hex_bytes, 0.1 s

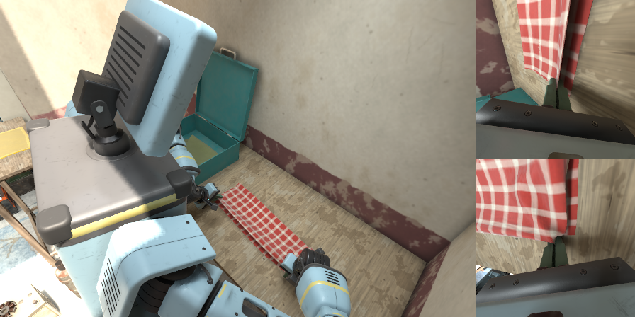R 197 903 392, -17 95 24, 78 28 -56, 2. L -69 902 746, 50 70 51, -63 70 -33, 2. Base. Camera 924, 1 66 75, 100 -2 0

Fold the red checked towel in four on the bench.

7FE7F77FF800800800FFF800800800800800800FFF800800800
